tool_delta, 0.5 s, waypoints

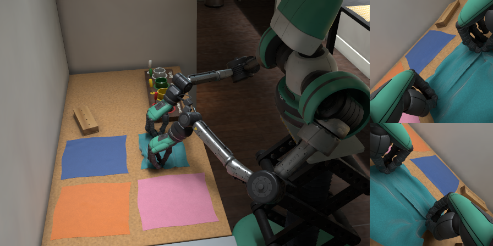R -115 947 1331, -2 100 0, -92 -2 -39, 0, tips 16 43 122, 21 57 125, 4 58 124, -12 53 122, -28 55 109. L -99 948 1163, -2 100 0, 100 2 -9, 0, tips 13 -40 123, 20 -47 124, 4 -53 125, -13 -48 122, -28 -50 110. Base. Camera 1763, -1 56 83, 100 1 0

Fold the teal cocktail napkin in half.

R500500485502500500500t501512495i499489496m500498499r500500500l500499500 L500500487499500500566t502533501i501458500m500467501r500463500l500462500
